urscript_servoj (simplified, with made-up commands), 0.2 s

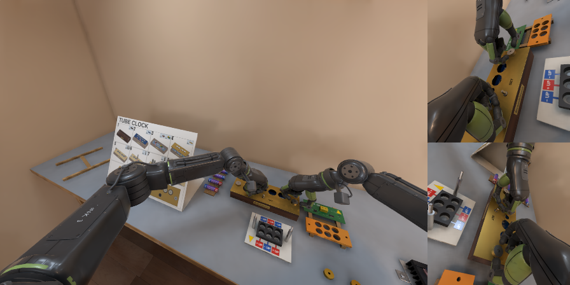R joints 74 49 -76 86 101 -60 -35, 534 -193 843, -1 0 -100, 42 91 0, 16, tips 17 25 107, 17 68 108, 6 44 74, -10 40 66, -22 39 60. L joints 77 17 -83 77 77 -51 2, 552 -54 830, 2 -3 -100, -53 85 -3, 0, tips 18 -40 101, 20 -55 102, 7 -44 72, -10 -41 64, -21 -40 58. Torso joints 334. Base. Camera 107 18 1326, 84 18 -52, 21 -98 0
right: servoj([1.2989, 0.8601, -1.3334, 1.4957, 1.7560, -1.0400, -0.6188])
right: rq_move(213)
right: set_thumb([0.017, 0.025, 0.107])
right: set_index([0.017, 0.068, 0.108])
right: set_middle([0.006, 0.044, 0.074])
right: set_ring([-0.010, 0.040, 0.066])
right: set_little([-0.022, 0.039, 0.060])
left: servoj([1.3463, 0.2931, -1.4528, 1.3439, 1.3365, -0.8943, 0.0264])
left: rq_move(255)
left: set_thumb([0.018, -0.040, 0.101])
left: set_index([0.020, -0.055, 0.102])
left: set_middle([0.007, -0.044, 0.072])
left: set_ring([-0.010, -0.041, 0.064])
left: set_little([-0.021, -0.040, 0.058])
set_torso([0.334])
set_base([0.000, 0.000, 0.0000])

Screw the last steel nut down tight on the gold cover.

right: servoj([1.2908, 0.8575, -1.3364, 1.4941, 1.7474, -1.0285, -0.6185])
right: rq_move(214)
right: set_thumb([0.017, 0.026, 0.107])
right: set_little([-0.021, 0.039, 0.059])
left: servoj([1.3210, 0.2871, -1.4759, 1.3271, 1.3269, -0.8921, 0.0163])
left: rq_move(249)
left: set_thumb([0.018, -0.035, 0.106])
left: set_index([0.019, -0.059, 0.108])
left: set_middle([0.007, -0.044, 0.071])
left: set_ring([-0.010, -0.040, 0.063])
set_base([0.000, 0.000, 0.0001])
